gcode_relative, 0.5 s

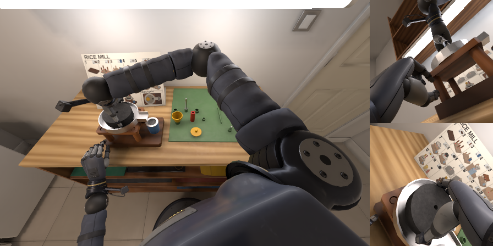R 579 4 150, 1 -1 -100, 100 -8 1, 96, tips 15 -14 121, 21 115 117, 4 115 121, -13 111 119, -28 108 100. L 521 101 69, 89 -42 -17, -16 7 -98, 10, tips 15 -29 124, 15 -64 126, 7 -44 74, -10 -40 66, -21 -40 60. Base. Head -34 52. Camera 115 -42 552, 52 -35 -78, -56 -83 0

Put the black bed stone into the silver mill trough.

T1 G91 G1 X1.1 Y-0.1 Z-8.8
T1 M100 (thumb) 0.6 -15.5 -1.0
T1 M100 (index) 0.9 6.0 -1.6
T1 M100 (middle) -0.9 5.5 -0.4
T1 M100 (ring) -1.0 3.9 -0.9
T2 G91 G1 X0.0 Y0.0 Z0.0 A0.0 B0.0 C0.0 S10.1
